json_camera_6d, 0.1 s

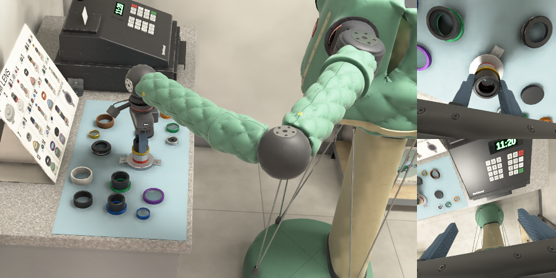R -119 -587 2007, -8 80 60, 4 -60 80, 110. L -192 12 1871, -8 80 60, -27 -60 75, 42. Camera 1214, 8 -80 -60
{"right": {"position": [-0.119, -0.587, 2.007], "rotation": [-0.996, -0.083, -0.015, 0.038, -0.599, 0.800], "gripper": 0.110}, "left": {"position": [-0.192, 0.012, 1.871], "rotation": [-0.958, 0.107, -0.265, -0.275, -0.595, 0.755], "gripper": 0.042}}

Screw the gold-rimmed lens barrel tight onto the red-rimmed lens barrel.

{"right": {"position": [-0.119, -0.587, 2.007], "rotation": [-0.996, -0.084, -0.015, 0.038, -0.598, 0.800], "gripper": 0.110}, "left": {"position": [-0.192, 0.014, 1.872], "rotation": [-0.976, -0.183, 0.122, 0.207, -0.577, 0.790], "gripper": 0.037}}
